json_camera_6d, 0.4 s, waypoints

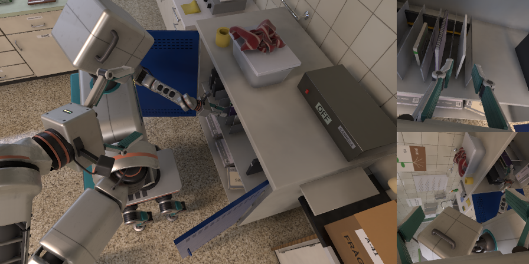R -139 -61 518, 49 -47 74, -1 84 54, 144. L 147 -124 1428, 81 14 56, 22 82 -53, 38. Camera 1792, 3 -52 -86
{"right": {"position": [-0.139, -0.061, 0.518], "rotation": [0.872, 0.274, -0.406, -0.013, 0.842, 0.540], "gripper": 0.144}, "left": {"position": [0.147, -0.124, 1.428], "rotation": [0.537, -0.556, -0.635, 0.225, 0.819, -0.528], "gripper": 0.038}}

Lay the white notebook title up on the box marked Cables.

{"right": {"position": [-0.139, -0.063, 0.516], "rotation": [0.872, 0.276, -0.404, -0.011, 0.837, 0.548], "gripper": 0.144}, "left": {"position": [0.170, -0.118, 1.427], "rotation": [0.591, -0.552, -0.588, 0.285, 0.825, -0.489], "gripper": 0.038}}
